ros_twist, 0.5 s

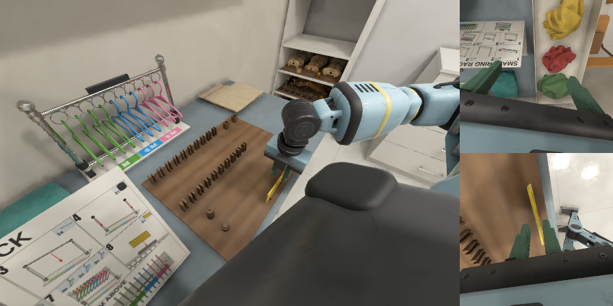R 350 -363 98, 1 0 -100, -97 -25 -1, 22. L 314 443 461, 0 0 -100, 0 100 0, 110. Base. Head -37 47. Camera 188 -48 540, 54 -41 -73, -61 -80 0

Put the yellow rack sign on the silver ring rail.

right_twist: {linear: {x: 0.000, y: 0.000, z: -0.055}, angular: {x: 0.00, y: 0.02, z: 0.02}}
right_gripper: {position: 0.022}
left_twist: {linear: {x: 0.000, y: 0.000, z: 0.000}, angular: {x: 0.00, y: 0.00, z: 0.00}}
left_gripper: {position: 0.110}
cmd_vel: {linear: {x: 0.000, y: 0.000}, angular: {z: 0.000}}
head: {pan: 0.00, tilt: 0.00}
